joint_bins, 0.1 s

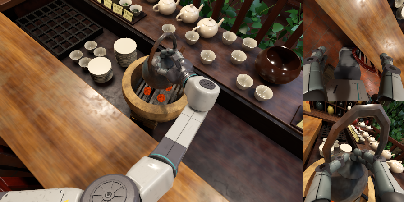R joints 62 101 -69 66 15 57 142, 610 -757 204, 89 38 -26, 45 -81 36, 16, tips 0 -19 145, 12 8 146, -12 19 147. L joints 152 8 -104 66 -50 100 -34, 563 -51 365, 0 0 -100, 0 -100 0, 126, tips 0 75 145, 12 -74 147, -12 -74 147. Torso joints 86. Camera 99 -648 744, 51 -8 -86, -8 -100 5

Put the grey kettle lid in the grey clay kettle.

128 128 128 128 128 128 128 56 128 128 128 128 134 128 128 129 128 128 128 128 128 128 128 128 255 128 128 128 128 128 128 128 128 128 128
